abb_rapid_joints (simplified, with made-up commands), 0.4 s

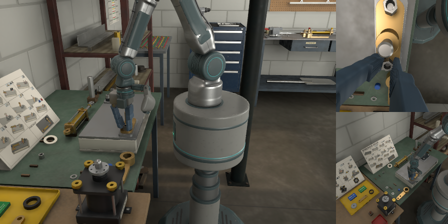R joints -36 21 134 0 25 -43, 337 218 924, -1 -1 -100, -98 20 1, 18. Torso joints 207. Base. Camera 68 1198 1441, 10 -91 -41, -99 -11 0
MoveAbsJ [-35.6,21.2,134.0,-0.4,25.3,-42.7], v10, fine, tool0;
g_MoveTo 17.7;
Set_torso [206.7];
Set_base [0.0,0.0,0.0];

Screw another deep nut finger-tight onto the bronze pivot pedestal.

MoveAbsJ [-35.8,21.6,133.5,0.3,25.6,-13.9], v10, fine, tool0;
g_MoveTo 27.9;
Set_base [0.0,0.1,0.0];
